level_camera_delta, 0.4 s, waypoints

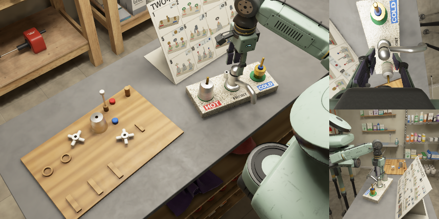R 223 806 780, 0 100 0, 26 -1 -97, 45. Base. Camera 943, -1 80 60, 100 1 0

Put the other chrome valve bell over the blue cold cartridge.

R445462468500489500500 B500500500
